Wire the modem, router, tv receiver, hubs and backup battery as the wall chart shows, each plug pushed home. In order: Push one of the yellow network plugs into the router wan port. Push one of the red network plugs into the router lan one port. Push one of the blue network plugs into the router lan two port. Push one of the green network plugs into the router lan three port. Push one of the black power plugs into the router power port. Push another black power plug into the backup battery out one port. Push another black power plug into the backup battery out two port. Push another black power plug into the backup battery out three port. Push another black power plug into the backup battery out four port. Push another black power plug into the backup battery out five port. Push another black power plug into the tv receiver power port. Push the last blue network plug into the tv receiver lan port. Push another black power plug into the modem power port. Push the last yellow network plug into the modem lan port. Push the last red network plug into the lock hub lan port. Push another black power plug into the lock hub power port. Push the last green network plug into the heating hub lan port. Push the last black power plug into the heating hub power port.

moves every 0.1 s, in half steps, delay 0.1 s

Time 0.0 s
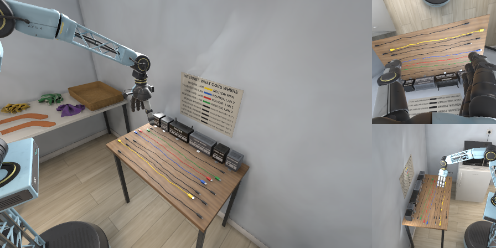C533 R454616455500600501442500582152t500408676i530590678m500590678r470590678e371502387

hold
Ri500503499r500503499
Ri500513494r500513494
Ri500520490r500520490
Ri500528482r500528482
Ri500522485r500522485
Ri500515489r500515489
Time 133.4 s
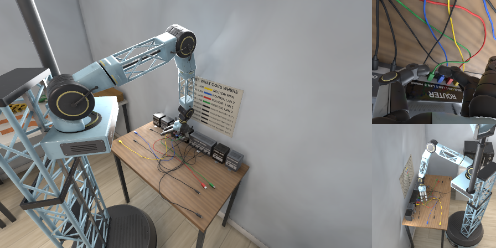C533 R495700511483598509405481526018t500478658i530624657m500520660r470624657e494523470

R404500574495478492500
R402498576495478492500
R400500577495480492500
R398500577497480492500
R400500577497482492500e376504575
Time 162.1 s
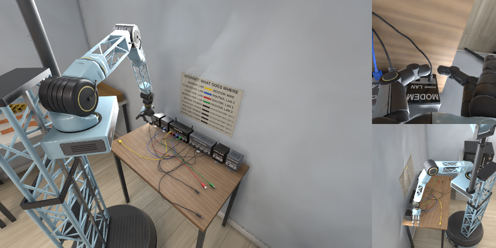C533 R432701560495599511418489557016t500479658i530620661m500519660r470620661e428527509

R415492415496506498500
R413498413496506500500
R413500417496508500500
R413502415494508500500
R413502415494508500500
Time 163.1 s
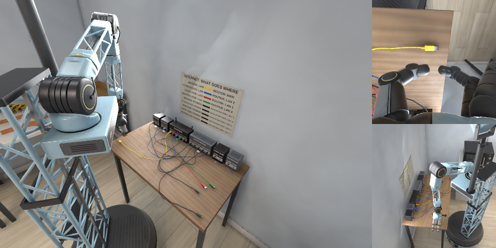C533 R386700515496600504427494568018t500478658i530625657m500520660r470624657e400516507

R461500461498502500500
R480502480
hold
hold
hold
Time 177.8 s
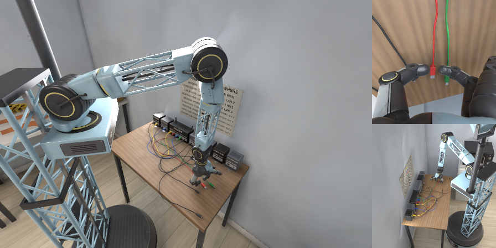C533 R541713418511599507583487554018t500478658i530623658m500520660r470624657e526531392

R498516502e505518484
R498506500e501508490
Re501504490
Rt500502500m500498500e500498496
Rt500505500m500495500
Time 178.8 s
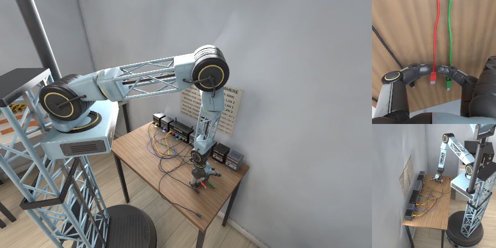C533 R541715419511599508583486554006t500483658i530623658m500513660r470624657e526533390

Rt500504500m500495500
Rt500504500m500496500
Rt500504500m500499500
Rt500500499i500501499m500498498r500499501
Rt500501498i500499501m500495497r500495504
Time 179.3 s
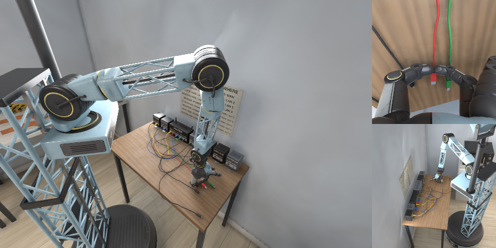C533 R541715419512599508583486554000t500487658i530623658m500509661r470624657e526533390

Rt500501498i500496503r500493506
Rt500503498i500495504m500494497r500492506
Ri500493506r500492506
Rt500502499i500492506m500497498r500492506
Rr500493505
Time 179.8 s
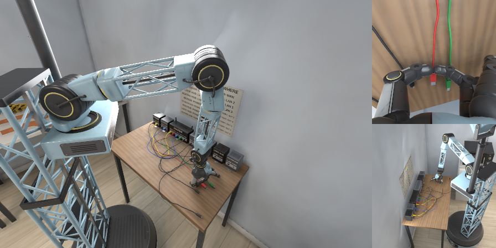C533 R541715419511599508583486554000t500487658i530616665m500508660r470614665e526533390

R500498500i500497502r500494504
R500484500500498500500i500497502r500495503
R500468502502492500500
R502458504502478498500
R505456508502460498500i500498501m500496498
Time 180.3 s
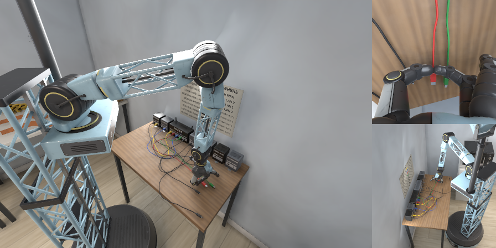C533 R541710419512599509578485560000t500487658i530611668m500508660r470607670e525528390

R510458519504444500500i500497501r500498501
R511464533504432502500t500503498i500496502m500495497r500495503
R513474541504428502500i500493504m500494497r500493504
R516484545504428502500t500504498i500492505m500493496r500493504
R518490545506430501500i500492505r500493504
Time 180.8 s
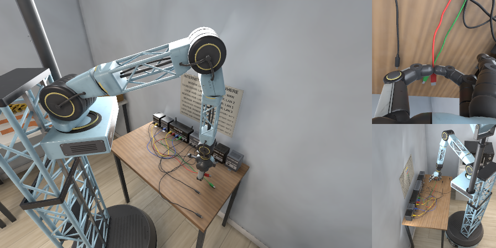C533 R543702427505598517537483591000t500487657i530605671m500508660r470602672e522521395

R520494545506430503500i500493503r500494503
R518500545504428504500
R518504545504428504500i500497501
R518512547504430504500i500498501e509532535
R520516545502430504500e509538541
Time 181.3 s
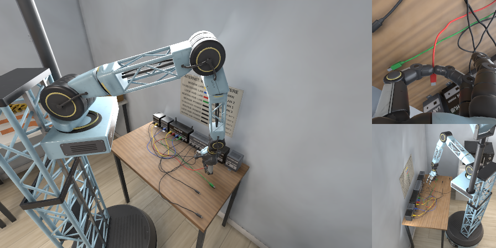C533 R548701439489598519473479594000t500487657i530596675m500508660r470596676e523524401

R520520549502432504500e510546543
R522520548500436504500e507546540
R524516544500450504500e505542538
R527510540500466502500
R527508536500482500500
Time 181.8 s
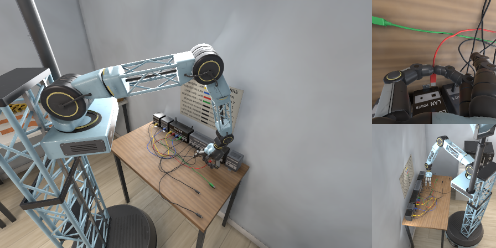C533 R554706452477597510427475564000t500487657i530595676m500508660r470596676e525537413

R527506534
R516504521r500499500
R507502507t500502499i500501499m500496498r500501500
Ri500506497r500505498
Ri500508496r500508496
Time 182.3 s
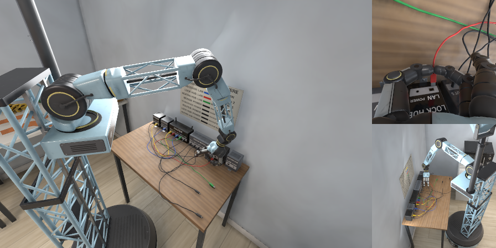C533 R558707456477597510425476562000t500487657i530595676m500508660r470596676e525540416

Ri500509496r500508496
Ri500507497r500507496
hold
hold
R513500511i500501499r500502499
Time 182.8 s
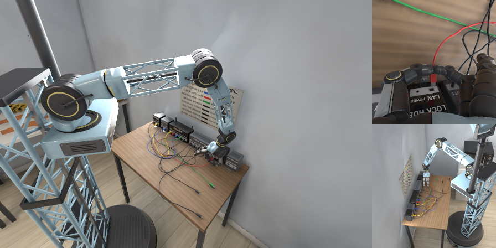C533 R558707456477597510425476562000t500487657i530606671m500508660r470606671e525540416

R524502520
R520504518
R509506511
R503500508498500494500
R501496508495500492500
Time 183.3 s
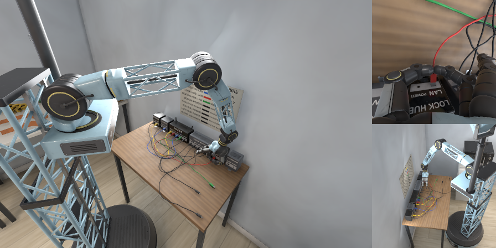C533 R561708460477597510425476562000t500487657i530607670m500508660r470607670e526543418

R501494508500498496500
R502496506506498500500i500498501r500498501
R504498504505496494500t500503498i500496502m500495497r500496502
R504498506501496486500i500493504m500494497r500494503
R503498510505494488500t500504498i500492504m500493496r500493504
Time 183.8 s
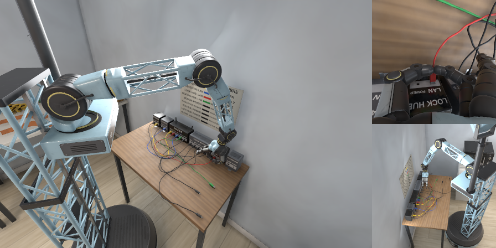C533 R562707460482598510423480560000t500487658i530604671m500508660r470605671e525541419

R505500510511492493500i500493504m500492496r500493504
R508500505518494501500t500505497i500495502r500493503
R509500509519496507500i500496502r500495502
R511498511513498507500r500496501
R511498513508498503500
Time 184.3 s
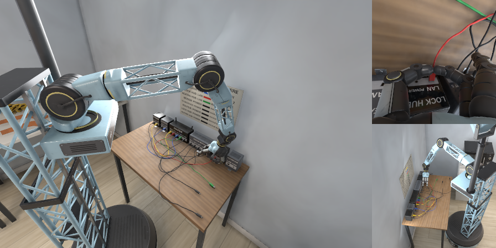C533 R562708462482596520420474554000t500486658i530595676m500508660r470596676e527543408

R511498515
R509498515
hold
R509498511
R509498511
hold
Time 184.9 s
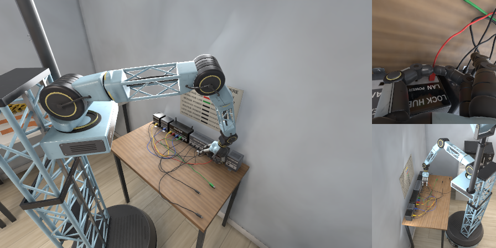C533 R563708463482596522420472554000t500486658i530595676m500508660r470595676e528544407

R507498509
R500498502t500502498i500508496m500497497r500508497
R493494493t500497499i500519490m500505499r500519490
R490482481t500493500i500523486m500511500r500524486
R488470471500502502500t500492501i500520486m500512501r500519487
R485470459498512500500t500494500i500512490r500514489
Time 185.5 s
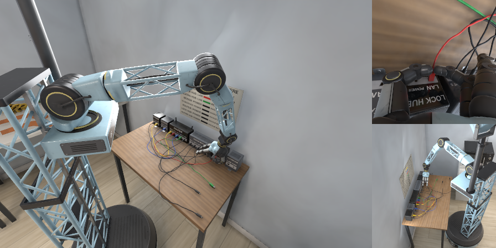C533 R562705460482596522420473554008t500483658i530615666m500514659r470614665e527540404

R476478450496524498500i500510491
R469482436494542498500i500508493m500501500
R462486425494556497500i500503497
R460492423492564497500i500503497
R460498427490568499500i500505496
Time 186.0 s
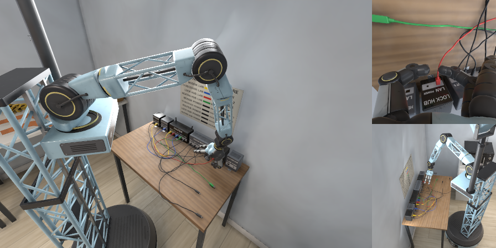C533 R554700444492597523443477579018t500478657i530620661m500520660r470624657e524526397

R462500431490568501500i500503497
R464500433490568501500
R464500431488566503500i500505496
R464500433488566503500i500503497
R462500433490566505500i500506494
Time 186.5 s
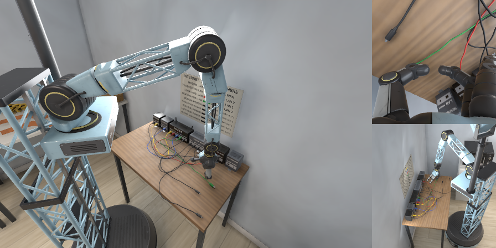C533 R546700427503599516496484599018t500478658i530618663m500520660r470624657e522520397

R460500431491566507500
R462500427493564507500i500505496
R462502429493560507500
R469502438494546504500
R478500456496528504500i500504496
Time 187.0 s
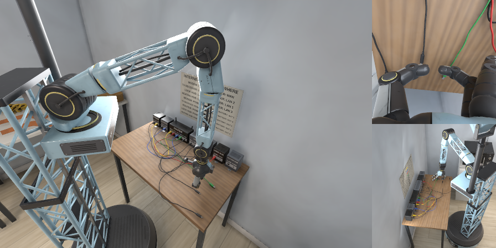C533 R535700407504600506557493582018t500478658i530622660m500520660r470624657e521516392

R486500477498514502500
Ri500503497
Ri500504496
Ri500503497
Ri500503497
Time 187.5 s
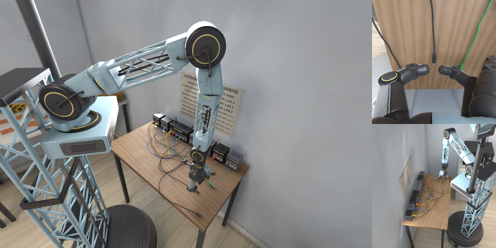C533 R533701402504600505565494576018t500478658i530621660m500520660r470624657e520516390

hold
Ri500503497
hold
R500502502
R493518509498498502500i500503497
R487538517
R486554521498496502500i500503497
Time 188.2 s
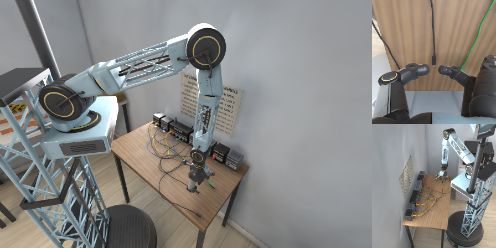C533 R532703403503600504564495577018t500478658i530619662m500520660r470624657e521518392

R487560517498496502500i500506495e519556514
R493550509e516550505
R498534504e510534497
R500516500e505516494
Re501506494
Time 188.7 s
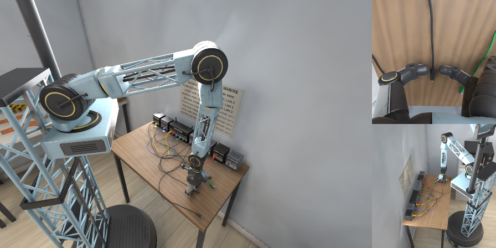C533 R530716406501600503563497578018t500478658i530624658m500520660r470624657e525531395

hold
Rt500502500m500498500
Rt500505500m500495500
Rm500495500
Rt500504500m500495500
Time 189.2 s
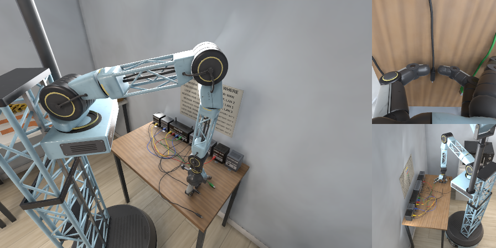C533 R530715406502600503563497578012t500481658i530624657m500516660r470624657e525531395

Rt500503500m500495500
Rt500503500m500495500
Rt500503500m500495500
Rt500504500m500495500
Rt500504500m500496500
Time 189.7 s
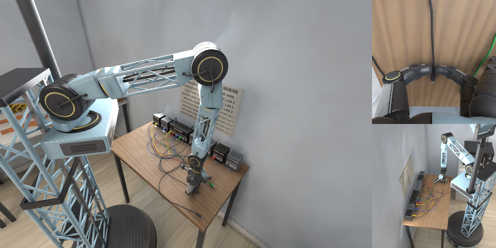C533 R530715406502600503563497578001t500485658i530624657m500510660r470624657e525531395

Rt500504500
Rt500500499m500497498r500499501
Rt500501498i500497502m500494496r500495504
Ri500495505r500493506
Rt500503498i500494505r500492506
